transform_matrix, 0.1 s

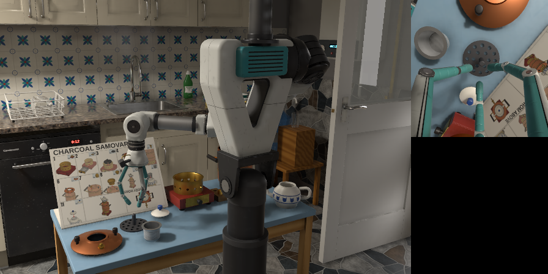R 532 89 95, 1 4 -100, 100 0 1, 34, tips 0 -22 199, 21 12 200, -21 12 200. Base. Camera -771 620 698, 82 -52 -25, -54 -84 1
matrix: 0.000 1.000 0.014 0.532 0.999 0.000 0.037 0.089 0.037 0.014 -0.999 0.095; gripper: 0.034; thumb: 0.000 -0.022 0.199; index: 0.021 0.012 0.200; middle: -0.021 0.012 0.200
base: 0.000 0.000 0.000

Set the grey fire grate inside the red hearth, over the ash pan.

matrix: -0.001 1.000 0.000 0.534 1.000 0.001 -0.003 0.098 -0.003 0.000 -1.000 0.090; gripper: 0.020; thumb: 0.000 -0.019 0.199; index: 0.014 0.009 0.198; middle: -0.015 0.009 0.199
